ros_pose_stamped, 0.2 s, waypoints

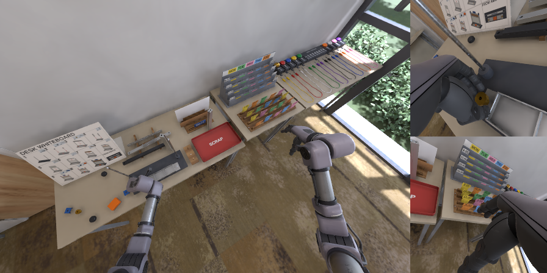R 500 -400 351, 0 0 -100, 100 0 0, 96, tips 15 -12 123, 26 105 124, 5 106 125, -16 106 122, -40 102 103. L 349 406 47, 1 0 -100, -11 -99 0, 29, tips 15 -24 124, 22 -67 125, 5 -68 125, -12 -42 57, -28 -40 51. Base. Head 0 63. Camera 223 0 950, 45 0 -89, 0 -100 0
right_pose: {position: {x: 0.4997, y: -0.4000, z: 0.3514}, orientation: {x: 0.707, y: 0.707, z: 0.000, w: 0.001}}
right_gripper: {position: 0.0960}
right_thumb: {thumb_x: 0.0150, thumb_y: -0.0121, thumb_z: 0.1231}
right_index: {index_x: 0.0259, index_y: 0.1054, index_z: 0.1244}
right_middle: {middle_x: 0.0050, middle_y: 0.1063, middle_z: 0.1253}
right_ring: {ring_x: -0.0161, ring_y: 0.1062, ring_z: 0.1217}
right_little: {little_x: -0.0397, little_y: 0.1020, little_z: 0.1032}
left_pose: {position: {x: 0.3492, y: 0.4061, z: 0.0474}, orientation: {x: 0.998, y: -0.057, z: 0.004, w: 0.002}}
left_gripper: {position: 0.0286}
left_thumb: {thumb_x: 0.0149, thumb_y: -0.0241, thumb_z: 0.1243}
left_index: {index_x: 0.0223, index_y: -0.0674, index_z: 0.1251}
left_middle: {middle_x: 0.0050, middle_y: -0.0680, middle_z: 0.1252}
left_ring: {ring_x: -0.0117, ring_y: -0.0417, ring_z: 0.0567}
left_little: {little_x: -0.0277, little_y: -0.0399, little_z: 0.0511}
base: {forward: 0.0000, left: 0.0000, turn_left: 0.000}
head: {pan: 0.000, tilt: 1.100}

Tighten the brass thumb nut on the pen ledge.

right_pose: {position: {x: 0.4999, y: -0.4000, z: 0.3517}, orientation: {x: 0.707, y: 0.707, z: 0.000, w: 0.000}}
right_thumb: {thumb_x: 0.0150, thumb_y: -0.0120, thumb_z: 0.1231}
left_pose: {position: {x: 0.3500, y: 0.4069, z: 0.0474}, orientation: {x: 0.984, y: 0.175, z: -0.001, w: 0.001}}
left_gripper: {position: 0.0291}
left_thumb: {thumb_x: 0.0149, thumb_y: -0.0253, thumb_z: 0.1242}
left_index: {index_x: 0.0220, index_y: -0.0678, index_z: 0.1251}
left_middle: {middle_x: 0.0050, middle_y: -0.0684, middle_z: 0.1251}
left_ring: {ring_x: -0.0116, ring_y: -0.0402, ring_z: 0.0632}
left_little: {little_x: -0.0272, little_y: -0.0379, little_z: 0.0571}
